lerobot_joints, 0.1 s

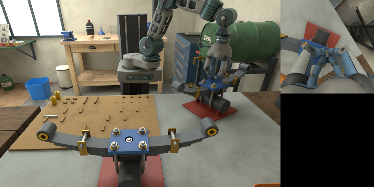R joints -45 -3 17 95 0 68 -47, 435 411 166, 0 0 -100, -9 100 0, 16, tips 0 -18 158, 17 0 158, 0 18 158, -17 0 158. Torso joints 591. Base. Camera 1216 36 487, -89 1 -46, 2 100 -2
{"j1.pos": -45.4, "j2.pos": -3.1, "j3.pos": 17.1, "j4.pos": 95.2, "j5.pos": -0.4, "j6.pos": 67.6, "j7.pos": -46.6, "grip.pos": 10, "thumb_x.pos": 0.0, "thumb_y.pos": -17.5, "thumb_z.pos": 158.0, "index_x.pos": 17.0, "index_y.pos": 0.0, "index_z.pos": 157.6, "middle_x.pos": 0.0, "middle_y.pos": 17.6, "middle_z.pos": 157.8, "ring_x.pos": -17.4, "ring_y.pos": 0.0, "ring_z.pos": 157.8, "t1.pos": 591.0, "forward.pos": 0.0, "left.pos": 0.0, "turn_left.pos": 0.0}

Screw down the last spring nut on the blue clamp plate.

{"j1.pos": -50.0, "j2.pos": 3.4, "j3.pos": 17.1, "j4.pos": 95.3, "j5.pos": -0.3, "j6.pos": 67.5, "j7.pos": -23.8, "grip.pos": 0, "thumb_x.pos": 0.0, "thumb_y.pos": -7.9, "thumb_z.pos": 152.9, "index_x.pos": 4.9, "index_y.pos": 0.0, "index_z.pos": 150.5, "middle_x.pos": 0.0, "middle_y.pos": 4.5, "middle_z.pos": 150.7, "ring_x.pos": -5.4, "ring_y.pos": 0.0, "ring_z.pos": 150.7, "t1.pos": 590.8, "forward.pos": 0.0, "left.pos": 0.0, "turn_left.pos": 0.0}
